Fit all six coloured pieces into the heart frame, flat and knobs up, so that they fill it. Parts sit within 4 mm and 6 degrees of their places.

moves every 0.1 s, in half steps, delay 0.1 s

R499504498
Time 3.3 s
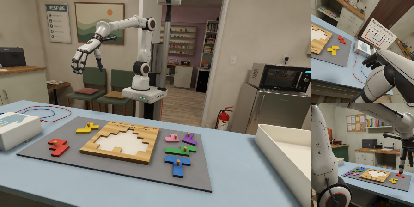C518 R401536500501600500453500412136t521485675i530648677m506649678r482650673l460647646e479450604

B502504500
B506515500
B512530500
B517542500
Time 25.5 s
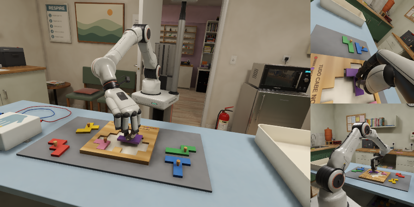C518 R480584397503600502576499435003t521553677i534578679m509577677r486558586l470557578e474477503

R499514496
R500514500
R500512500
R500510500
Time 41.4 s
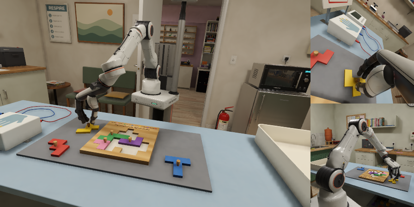C518 R425586427500600501405500532020t521546677i533587678m509588678r486557593l470555584e478473506

R497520499500500500500
R497514499
hold
hold
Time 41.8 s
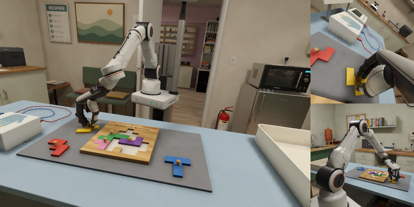C518 R425589427500600501405500532020t521546677i533587678m509588678r486557593l470555584e478474505

hold
Rt500506500i500494500m500494500
hold
Rt500506500i500493500m500494500
Rt500506500i500493500m500494500
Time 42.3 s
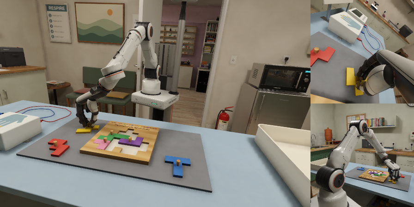C518 R425589427500600501405500532009t521551677i533581679m509582678r486557593l470555584e478474505

Rt500506500i500495500m500494500
Rt500501500i500499499m500494500
Rt500504498i499495498m499499499
Rt501507498i499494498m499499499r500500498l500501498
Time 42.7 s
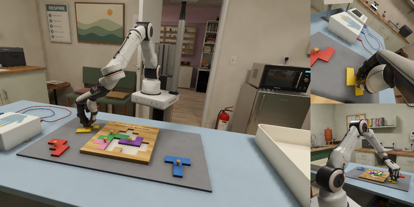C518 R425589427500600501405500532005t521552678i534579679m509577679r486557593l470555584e478474505

R499498498r500500496l500501497
R499486498r500500496l501500496
R499470498m500499499r500500496l501501496
R499458498
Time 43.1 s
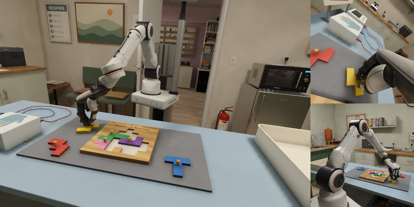C518 R425586427500600501405500532003t521554677i534578679m509578678r486557589l470556580e478472507

R517452493502488499500t501505498r500501497l500501498
R546454486503468501500
R573466479503452503500
R585482476504442505500
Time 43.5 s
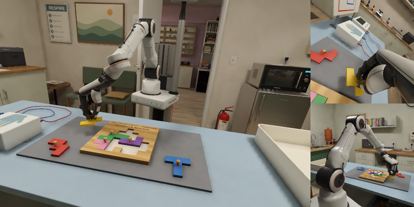C518 R434576424499600502401499511003t521553677i534578679m509578678r486558587l470557578e484466513

R588496477504438505500
R594502475505434502500
R594502475506434500500
R594502475506434500500
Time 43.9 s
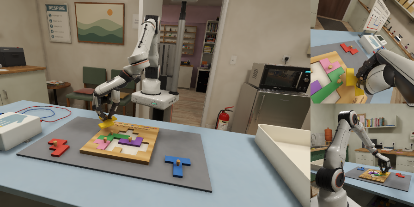C518 R452575420495600505405496469003t521553677i534578679m509578678r486558586l470557578e489462519

R592504476506436500500
R590506477506438500500
R572516480504450499500
R544528487501470497500
